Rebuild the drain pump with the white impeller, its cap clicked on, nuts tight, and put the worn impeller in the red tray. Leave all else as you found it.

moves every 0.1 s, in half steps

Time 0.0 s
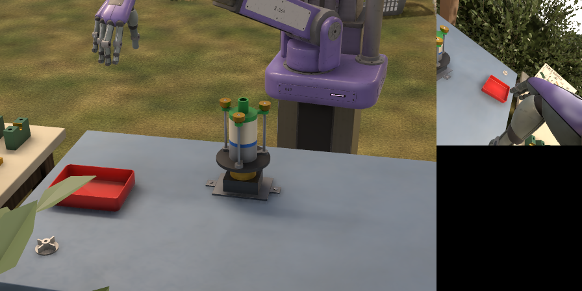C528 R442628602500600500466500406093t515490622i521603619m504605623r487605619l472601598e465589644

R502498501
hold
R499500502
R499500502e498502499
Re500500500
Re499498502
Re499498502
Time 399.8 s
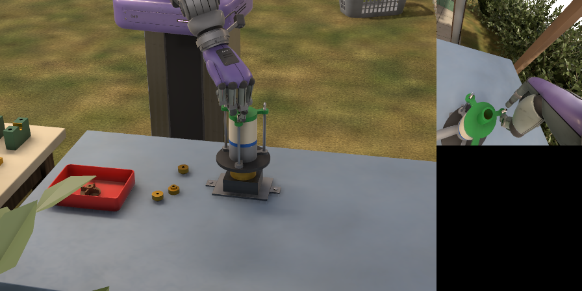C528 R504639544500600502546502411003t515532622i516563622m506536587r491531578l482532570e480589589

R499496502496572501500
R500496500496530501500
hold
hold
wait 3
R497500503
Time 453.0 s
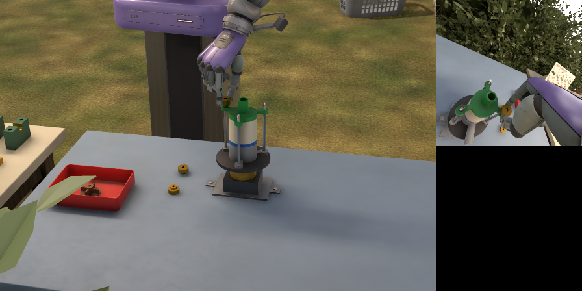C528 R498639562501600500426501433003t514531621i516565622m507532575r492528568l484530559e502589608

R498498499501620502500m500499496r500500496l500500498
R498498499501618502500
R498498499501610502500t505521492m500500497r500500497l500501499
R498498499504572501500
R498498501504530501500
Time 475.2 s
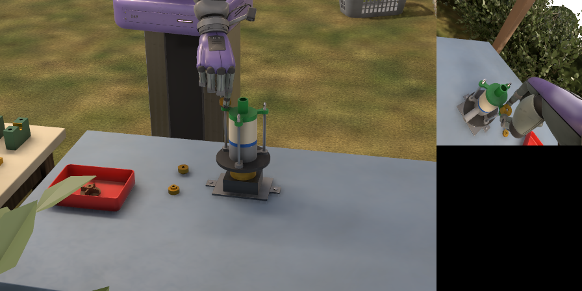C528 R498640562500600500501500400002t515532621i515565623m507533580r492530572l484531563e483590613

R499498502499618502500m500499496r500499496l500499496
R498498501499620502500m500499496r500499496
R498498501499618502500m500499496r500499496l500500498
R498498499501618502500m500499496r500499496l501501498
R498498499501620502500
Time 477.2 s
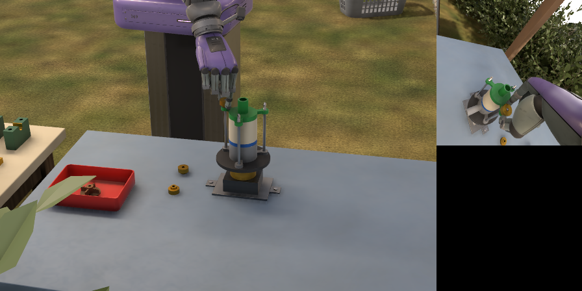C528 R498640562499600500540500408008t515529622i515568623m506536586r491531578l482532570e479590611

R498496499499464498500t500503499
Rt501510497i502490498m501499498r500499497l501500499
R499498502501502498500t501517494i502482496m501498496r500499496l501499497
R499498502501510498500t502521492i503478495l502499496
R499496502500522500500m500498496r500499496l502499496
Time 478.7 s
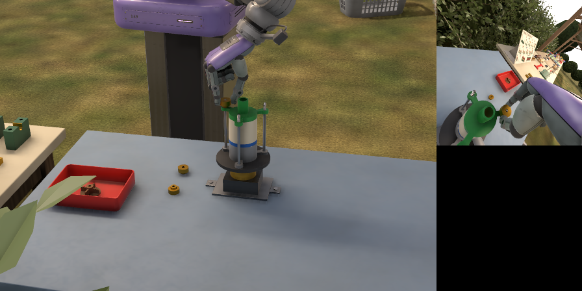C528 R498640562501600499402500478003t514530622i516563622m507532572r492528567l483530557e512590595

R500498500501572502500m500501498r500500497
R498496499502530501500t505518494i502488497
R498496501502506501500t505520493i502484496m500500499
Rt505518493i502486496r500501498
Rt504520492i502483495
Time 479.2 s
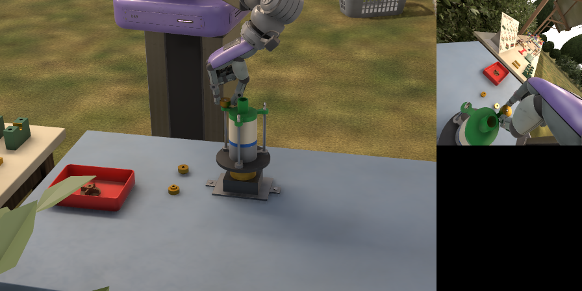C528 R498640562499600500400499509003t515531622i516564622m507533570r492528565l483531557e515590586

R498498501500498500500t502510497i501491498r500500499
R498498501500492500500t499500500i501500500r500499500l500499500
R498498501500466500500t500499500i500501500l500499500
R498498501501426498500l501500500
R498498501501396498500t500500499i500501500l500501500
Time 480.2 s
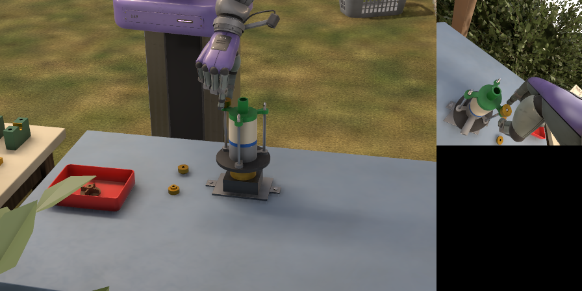C528 R498640562499600501473501404013t515524622i515570623m507533576r492529570l483531562e495590612

R498498501499382498500t500505500i500494499m499503513r499503509l499501510
R498496501499380498500i501493499
R498496501497404497500t500505500
R498496499497446495500t500504500i500502500l500501502
R499496502499480496500t500503500i500504500m500501501
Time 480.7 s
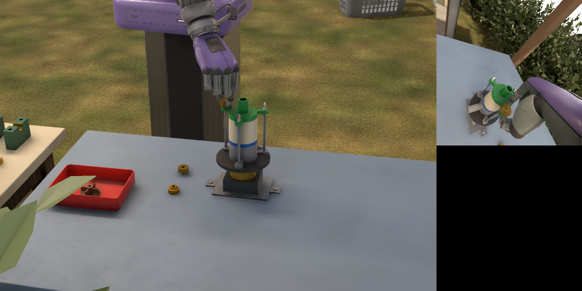C528 R498640562499600499547500412007t515530622i515567623m506536586r491531578l482532570e476590610

Ri500501500
R499498502500506500500t501509497i501491499m500499497r500499497l501500498
R498500501500514500500t502517494i502482497m500498496r500499496l501499496
R498500501500540500500t502519492i502481495m500498496r500499496l502499496
R499500502500578500500t503520493i503481495m501498496r500499496l502499496
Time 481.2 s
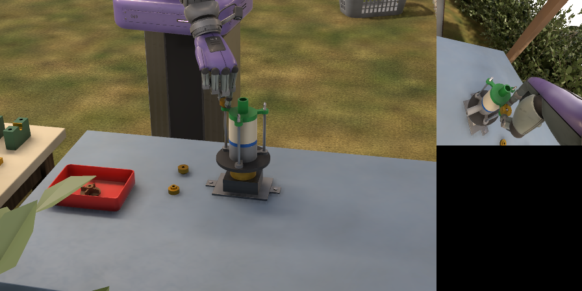C528 R498640562500600500529500404003t515532621i515565623m506535583r491531575l483531566e478590611

R499498502500606500500i503480495m501498496r500499496l502500496
R499498502500616500500m500499496r500499496l501499496
R498498499499618502500m500499496r500499496l501499496
R498500501499618502500t503520492m500499496r500499496l500499496
R498500501499620502500i503482495m500499496r500499496
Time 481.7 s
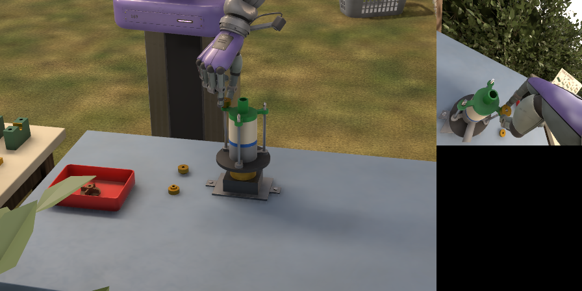C528 R498640562501600499434500425002t515531622i516563622m507533577r492529570l484530560e500590610

R498500501501618502500t502518493i502485496m500499496r500499496l500500498
R498500499502620501500t502516494i502487497m500499496r500500496l500501498
R498500499502618501500t502519493i502485496m500500496r500500496
R498498501504590501500t501510497i501492498m500500499r500500499
R498498501504542501500t501500500i501500500m500500502r500500502l500499501
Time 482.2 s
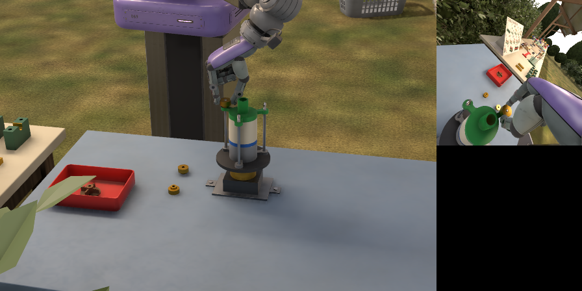C528 R498640562500600499400500506002t513531622i515564622m507532572r492528566l483531557e514590588

R498500501502482501500i500501500l500499501
R498500501502426501500t502499500m500500502
R497498503502394501500t501500500i499501500l500500501
R497498503500382500500t500499499
R499498504500380500500t499496499i500505500m500500501l500500501
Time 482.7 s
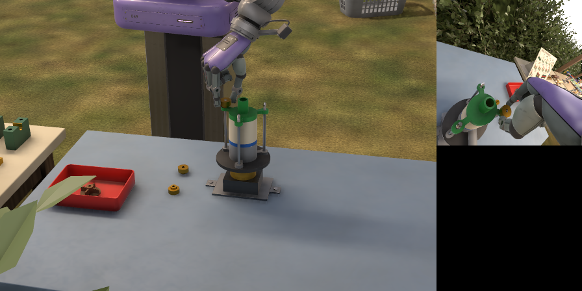C528 R498640562499600501422500438007t515528622i515566623m507532575r492529568l483530558e508590602

R499498502498382499500t499495499i500506500m500501503r500501503l500500504
R499498502499382498500t500496500i500504500r500502506l500501508
R498498501499380498500t500499500m500503506r500502506l500501506
R498498501499380498500t501504500i500499500m499504510r499502507l499502509
R498498501499380498500t500505500i500496500
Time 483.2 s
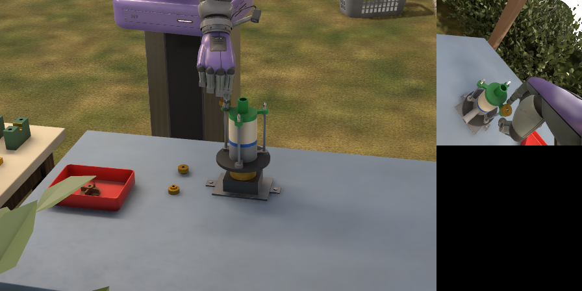C528 R498640562499600501514501401012t515525621i515570623m506535584r491531577l482531568e486590613

R498496499497404497500i500492500
R498494499497444497500t500503501
Rt500503500i500502500
Rt500504500i500504500
R499498502501506498500t501504499i501494499m500500499r500500499
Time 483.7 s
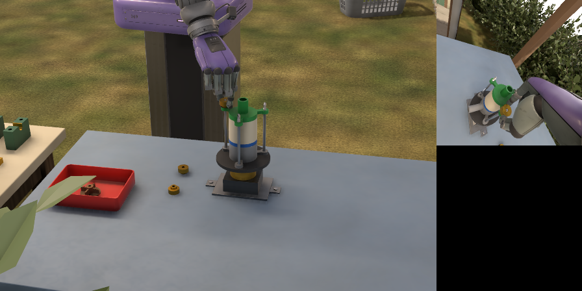C528 R498640562499600499547500412008t515529622i515568623m506537587r491532579l482532570e476590610

R498498501501514498500t501510497i502486498m500498496r501499496l501500498
R498500501500538500500t502516494i503479495l502499496
R499500502502576501500t502519492i503478494m501498496r500499496
R499500502500606500500t503521492i503478494m501498496r500499496l502499496
R499498502499618502500m501498496r500499496l501499496
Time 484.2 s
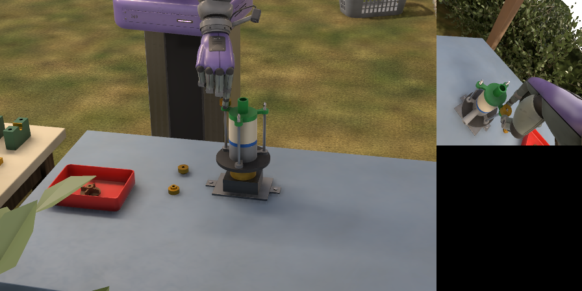C528 R498640562500600500491500400003t513531621i515564622m507534581r492530574l483531565e485590613

R499498502499620502500m500499496r500499496l501499496
R499498502499622502500t505520492m500499496r500499496l501499496
R498498501499620502500m500499496r500499496l501500497
R498498501499620502500m500499496r500499496
R498498499501618502500t505521492i503480494m500499496r500499496l500501498
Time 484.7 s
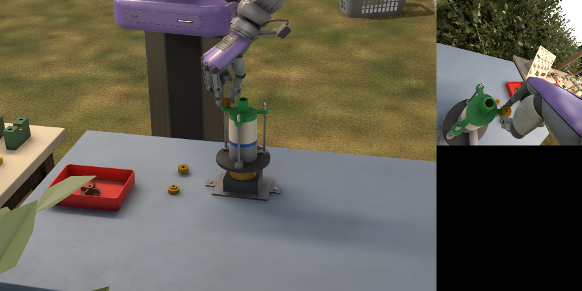C528 R498640562501600499409500458002t513530622i516563622m507532575r492529569l484530560e508590602

R500498500501620502500
R500498500501594502500t506520493i503482495m500500496r500500496l500501498
R498498499502552501500t506521492i503481495r500500496
R498498501502516501500
hold
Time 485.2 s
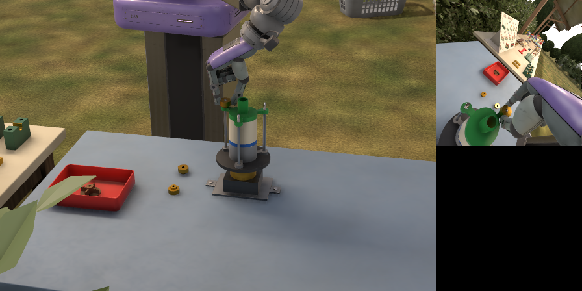C528 R498640562500600500400500510002t514530622i516563622m507532571r492528565l483531557e515590586

Rt505517494i502485496m500500499r500500497
Rt505509497i501493498
Rt504507498i500495499r500501498
Rt505510497i501494499m500500501l500500502
R496498499t503510497i501492498l500500501
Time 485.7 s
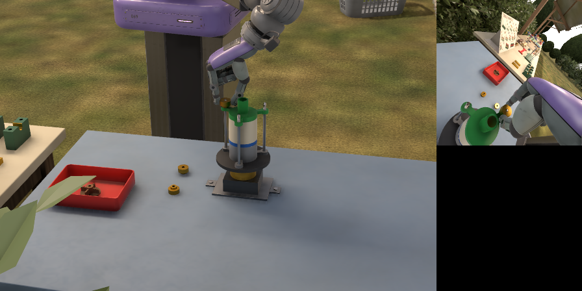C528 R498640562499600500400499510003t516530622i515564623m507532571r492529564l483531557e515590586

Rm500501500
Rt502512497i501491498m500500499
Rt503514496i502489498
Rt503516495i502487497
Rt502513496i501489498
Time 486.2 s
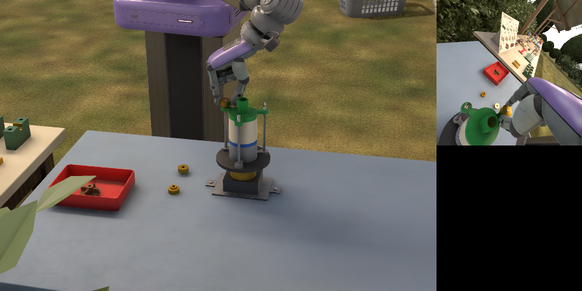C528 R498640562499600500400499510003t515530622i516563622m507532570r492529564l483531557e515590586

R498498499500494500500t501504499i500496499r500500499
R498498499500482500500t500499500i500501500r500500501
R498498501500446500500i500501500r499500500
R498498501501408498500t500499500i500501500r500500499
R499498504500386500500t500499500i500501500r500500499
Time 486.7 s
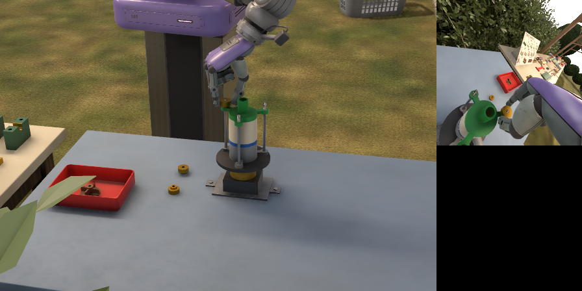C528 R498640562500600501406500465007t516527622i515565622m507532570r492529565l483531557e512590594

R499498504498382499500t499499500i500502500
R497498503498382499500i500501500
R497498503499382498500t500497500i500501500m500500503r500500503l500500502
R499498504499380498500
R499496502499382498500t500503500i500503501m499504516r499502513l499501514
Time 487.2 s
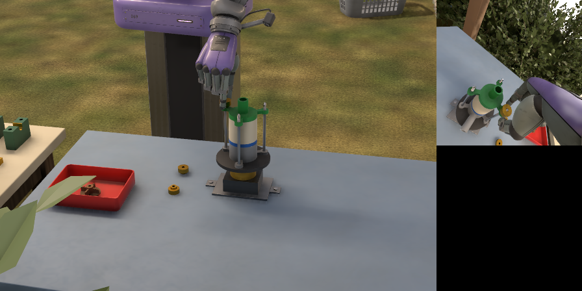C528 R498640562499600501483501401010t515525622i516567623m507532573r492529568l483531559e493590613

R498496501499380498500t500506500i500499500
R498496499497388497500r499502508
R498496499497424497500t500504500i500496500l500501503
R498498499499464498500t500504499
Rt501512496i501490498m500499497r500499497l501500498
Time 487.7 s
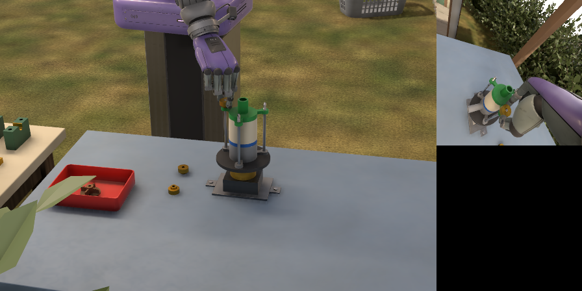C528 R498640562499600500548500412006t516530622i515566623m506536586r491531578l482532570e476590609

R499498502501502498500t502519492i503483495m500498496r500499496l502499496
R499498502499512498500t502521492i503481495m500498496r500499496
R499498502498524499500i503481495m500498496r500499496l502500496
R499498502500558500500m501498496r500499496l502500496
R499498502502592501500m501499496r500499496l501499496
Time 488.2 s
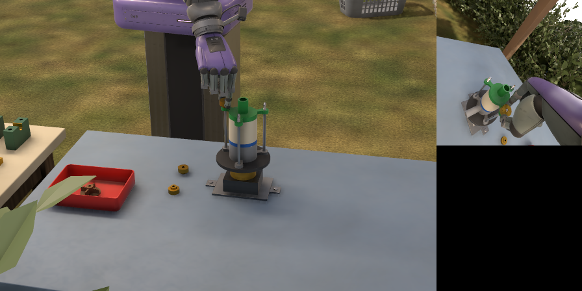C528 R498640562500600500521500402002t514532622i516564623m507533580r492530573l484531564e480590612

R499498502500612500500t503520492m500499496r500499496l501499496
R498498501499618502500m500499496r500499496l500499496
R498498499499620502500t504520492m500499496r500499496
R498498499499620502500m500499496r500499496l500500498
R498498499499620502500m500500496r500500496
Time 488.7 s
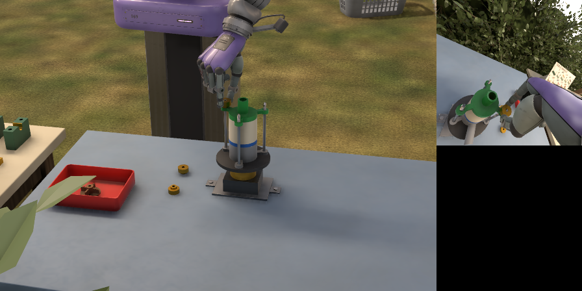C528 R498640562501600500434501425002t514531622i516564623m507532574r492528568l483530559e502590608

R498498499501618502500
R498498499501620502500t505521492m500500497r500500497l500501499
R498498499501612502500t503516494i501486496
R498498499502574501500t501506498i500495499m500500501r500500499
R496498499502530501500t500499500i500501500r500500501l500499501
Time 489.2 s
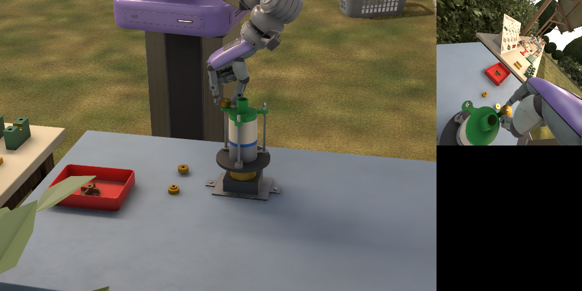C528 R498640562500600499400500509003t513531622i515565622m507532572r492528566l483531557e515590587

hold
Rt501500500i501501500
Rt501500500
Rt501498499i500503500
Rt502494499i500505500m500501503r500500503l500500502
Ri499505500m500502507r500502505l500501508
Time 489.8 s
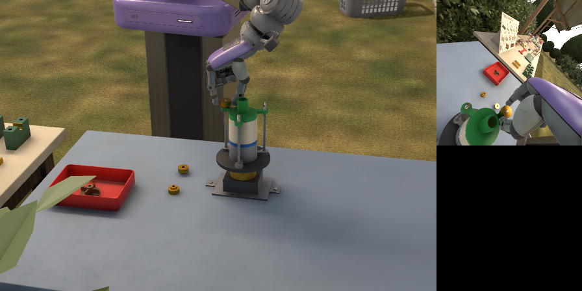C528 R498640562500600500400500510009t514527621i516568623m507532573r492528568l483530558e515590585

Rt501496500m500501505r500501505l500501507
Rt500499501m500500507r500501505l500501506
Rt500501501m500501506r499501503
Rr499501503l500501502
Rm499501503r500501503l500501503
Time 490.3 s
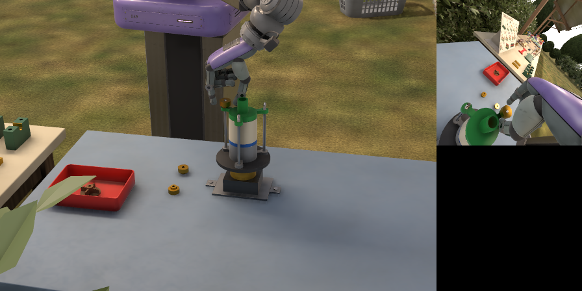C528 R498640562500600500400500510014t515524622i516571623m507534583r491530575l482531566e515590585

Rm499501503r500501503
Rm500501502
R499486502t500497500i499503501l500501502
R499464502m500502501l500501503
R498454501500494500500t500498500l500501502
R496460499500480500500
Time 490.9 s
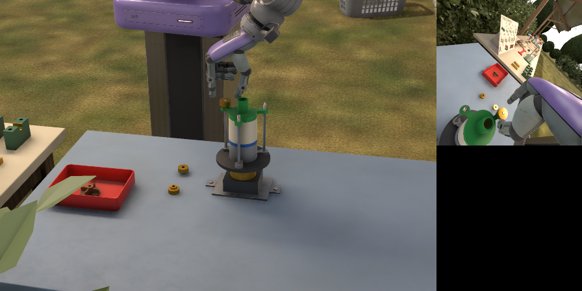C528 R498635562500600500400500508019t515521622i515574623m506536586r491531578l482532570e515585586

R495470497500462500500m500500501
R491474489500444500500
R481480485500434500500
R474490483500428500500
R468500487498424499500
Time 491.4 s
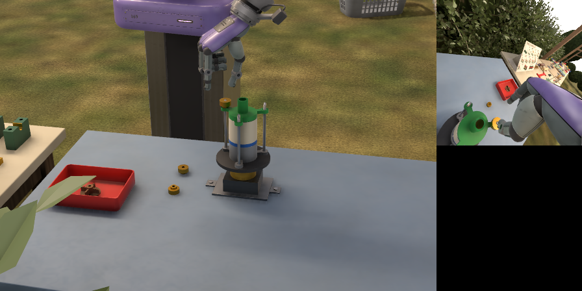C528 R495629558499600501408500461019t515521622i515574623m506536587r491531578l482532570e508581595

R469510494498422499500
R468516502498424499500
R469520506498424499500
R470522511499424498500
R474524514499422498500
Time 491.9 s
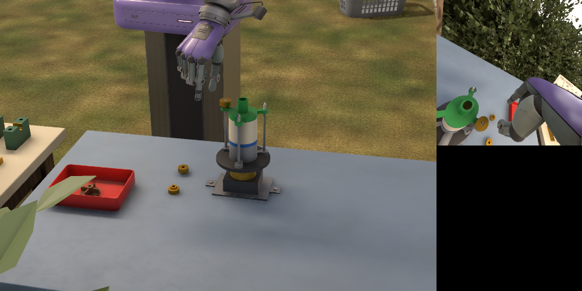C528 R487634558499600501453500412019t515522622i515574623m506536587r491531578l482532570e489585608

R475526514498424499500
R477526515498424499500
R479528515499424498500
R479526515501424498500
R481528516501424498500
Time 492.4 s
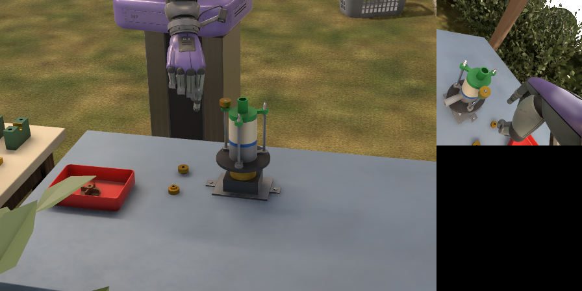C528 R482641562499600500519500402019t515522622i515574623m506536587r491531578l482532570e470590613

R484528514501424498500
R484528514499424498500
R486530515501424498500
R485534517501436498500
R485538519501450498500
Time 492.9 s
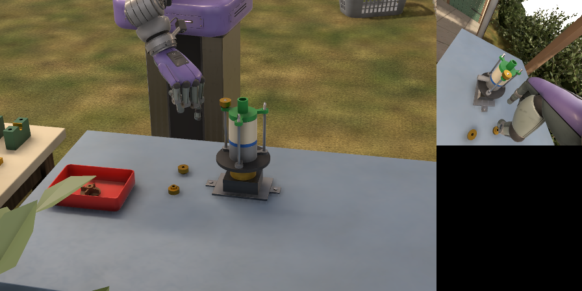C528 R479649565499600499574500433019t515522622i515574623m506536587r491531578l482532570e455597607

R482554522501470498500
R479578525502486499500
R478594527
R484596522
R490584516
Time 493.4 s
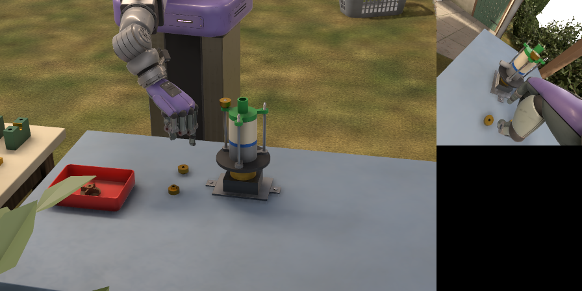C528 R474669571500600500583500444019t515522622i515574623m506536587r491531578l482532570e450613608

R494564509
R497540503
R499516502
hold
hold
